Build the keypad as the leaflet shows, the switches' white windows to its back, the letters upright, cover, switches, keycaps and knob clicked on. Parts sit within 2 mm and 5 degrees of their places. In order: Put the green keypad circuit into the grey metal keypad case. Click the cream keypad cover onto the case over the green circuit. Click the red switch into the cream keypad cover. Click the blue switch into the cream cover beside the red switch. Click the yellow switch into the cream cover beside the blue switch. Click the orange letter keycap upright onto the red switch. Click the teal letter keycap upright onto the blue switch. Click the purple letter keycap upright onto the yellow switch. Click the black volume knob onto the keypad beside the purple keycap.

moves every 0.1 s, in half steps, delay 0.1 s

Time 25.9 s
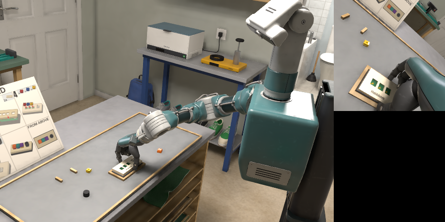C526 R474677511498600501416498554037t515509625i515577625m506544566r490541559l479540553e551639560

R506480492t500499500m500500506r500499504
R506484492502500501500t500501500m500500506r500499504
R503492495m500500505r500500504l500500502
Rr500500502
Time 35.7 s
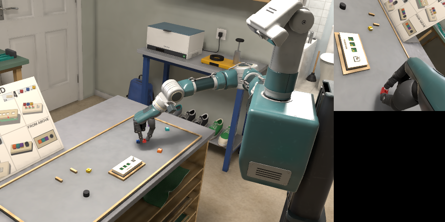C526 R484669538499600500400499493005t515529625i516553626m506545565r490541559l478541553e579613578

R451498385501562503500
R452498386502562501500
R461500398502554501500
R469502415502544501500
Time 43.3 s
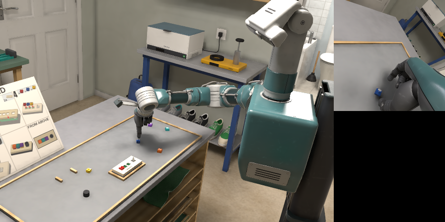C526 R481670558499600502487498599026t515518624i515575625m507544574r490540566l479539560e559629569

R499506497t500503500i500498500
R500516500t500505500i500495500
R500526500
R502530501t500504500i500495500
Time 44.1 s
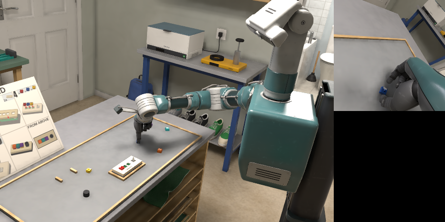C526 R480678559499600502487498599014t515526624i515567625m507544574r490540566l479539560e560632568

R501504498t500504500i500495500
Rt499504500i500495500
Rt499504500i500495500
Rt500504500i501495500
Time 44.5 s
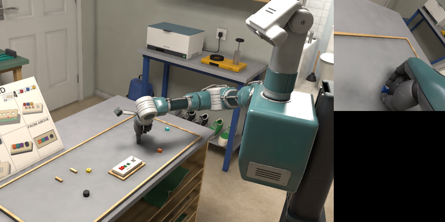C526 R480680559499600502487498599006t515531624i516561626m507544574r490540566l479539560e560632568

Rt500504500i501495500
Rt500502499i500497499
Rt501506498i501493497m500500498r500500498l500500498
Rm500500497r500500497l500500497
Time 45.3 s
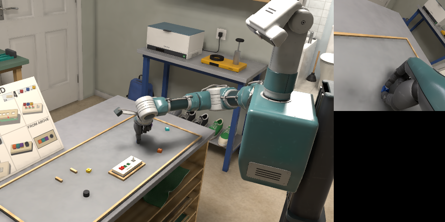C526 R480679559499600502487498599003t515533624i516557626m507544570r490540562l479539556e560632568

R501484498
R502468497m500500497r500501498l500501498
R500458493502498501500
R496458478500490500500
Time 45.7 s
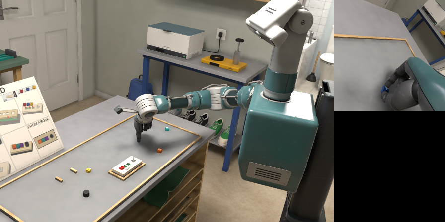C526 R481676559499600502487498599003t515533624i516557626m507544567r490540560l479540554e560631568

R495466458500482500500r499501499l500501499
R489478432500468500500
R486490408501456498500e479500492
R483498391501446498500e474502489
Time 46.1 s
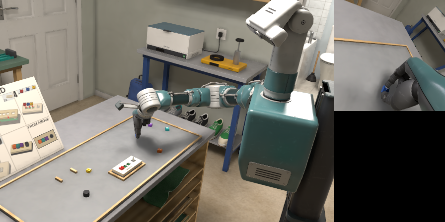C526 R479669550498600502473497596003t515533624i516557626m507544566r490541558l478541553e558630568

R481500380500442500500e470508484
R482500378498442499500e466510479
R482500383498444499500e464510478
R485500399499450502500e470508479
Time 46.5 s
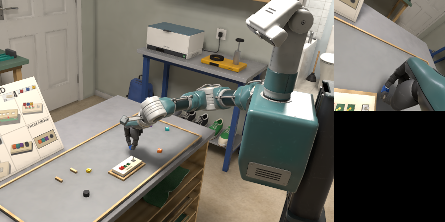C526 R475669523499600502433497574003t515533624i516557626m507544566r490542558l478541553e548631563

R488502419499460502500
R494508449500476500500
R497518473500488500500
R500520490
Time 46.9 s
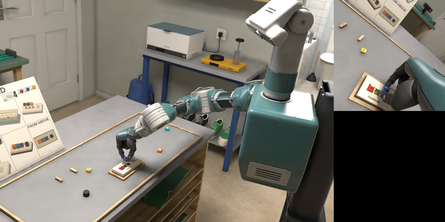C526 R472670509498600502417497556003t515533624i516557626m507544566r490542558l478541553e545633560

R501516496497498501500
R501508498
R501504498
hold
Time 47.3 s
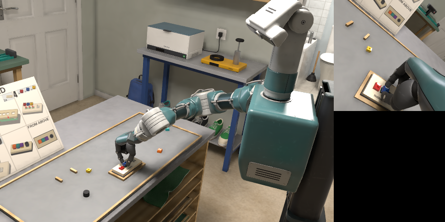C526 R472673508498600501416498554003t515533624i516557626m507544566r490542558l478541553e545634560

hold
R501498498503502502500
R502500497503506502500
R502502497
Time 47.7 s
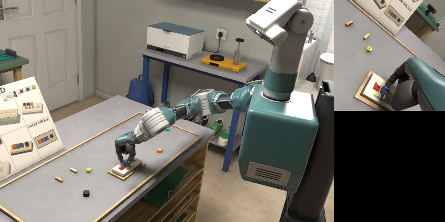C526 R472673508497600502416496555003t515533624i516557626m507544566r490542558l478541553e545635559

R501504498
R501502498502500501500
R501502498
R501502498
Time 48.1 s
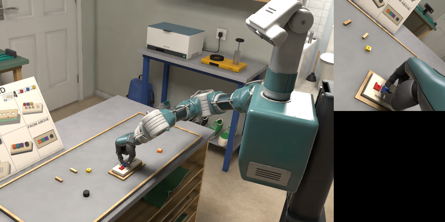C526 R472674508497600503417496556003t515533624i516557626m507544566r490542558l478541553e545635559

R501504498
hold
hold
hold
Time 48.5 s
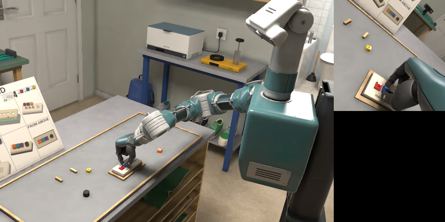C526 R472675508496600503417495556003t515533624i516557626m507544566r490542558l478541553e545636559

Rt500503499i500497499
R499500497t500499500i500499500
Ri500501500
R502498497t500499500i500502500
R502494497t501498500i500503500
R501492498t500497500i499503500
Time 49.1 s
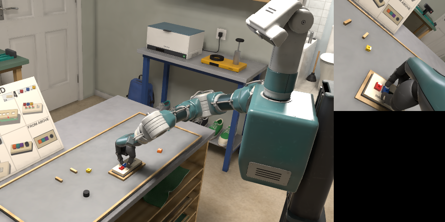C526 R472675508497600503417496556005t515531624i516559626m507544566r490542558l478541553e545636559

R502488497498500499500i499504500m500500501r500500501l500500501
R505488496497500498500t500499500m500500502r500499504l500499503
R502492497t500501500r500499504
Rm500500502r500499504l500500503
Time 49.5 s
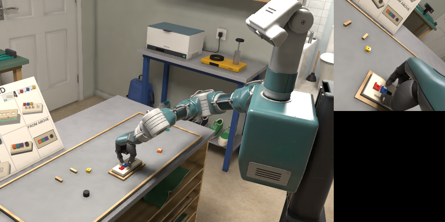C526 R473673507497600501417497556010t515529624i515563626m507544567r490541561l478541555e545635559

R501498498m500500502r500500504l500500502
Rr500500502
Rt500503500i501496500m499500506r500500502l501498503
Rt500505500i501494500
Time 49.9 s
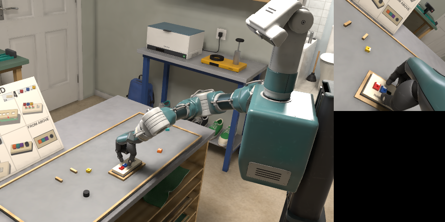C526 R473673507498600501417497556008t515530624i515563626m507544570r490540565l478540558e545635559

Ri501493500l501499502
R501500498t500504500i501494500m500500501
R501502498t500504500i501494500
Rt500504500i501494499
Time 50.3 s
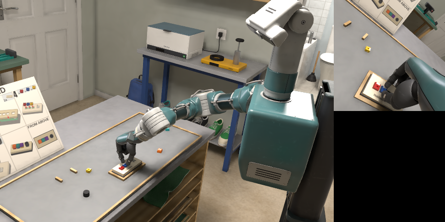C526 R473673508498600501417497556000t515535624i516556626m506544574r490540566l479539559e545635559

R501502498t500504500i500495499
R502504497t500504500
R502506497t500505500i500499500
R502510497t500501499i501497499
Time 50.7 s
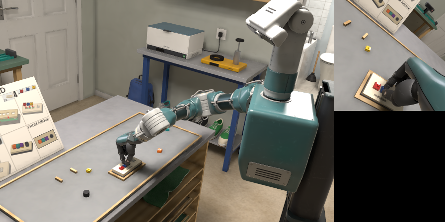C526 R473673508497600501417497556000t515539625i516552626m506544574r490540566l479539559e545635559

R502514497t500505498i501491497m500500499r500500499l500500499
R502516497t501506498m500500497r500500497l500500498
R502520497t501507498l501500497
Rm500500497r500500497
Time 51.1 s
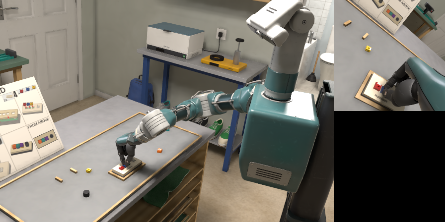C526 R472674508496600501417496556000t514539624i517551626m506544572r490540564l479539557e545636559

Rm500500497r500501498l500501498
hold
hold
R504508498t501503499i501496499
R504500498t500501500i500499500m500500501r500499500e499492504
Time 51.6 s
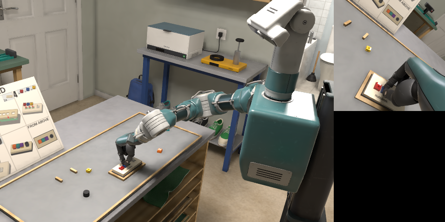C526 R472674508497600501417496556000t514540624i517552626m506544569r490541562l478540556e545636559

R505492496501500506500t500499500i500501500l501499501
R505482496501500516500t500498500i500502500
R505470496503504524500t500497500i500504501
R499462494504510532500t500494500i498513502m500500501r500500501l500500501
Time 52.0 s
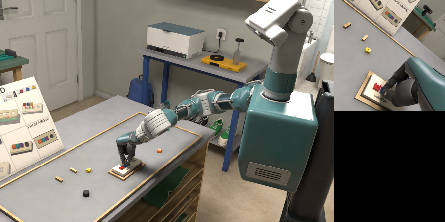C526 R472672508490599502418491556000t515538624i517550625m506544570r490540562l479539556e547635560

R484468491500526539500t500490500i497518501m500500503r500500502l500500502
R466480489493544541500t501485500i498520500m500500503
R448490488482562536500t500484500i499519499r500500502l500500502e453544438
R439494487474572531500t500490500i500510499m500500501r500500502e440542422
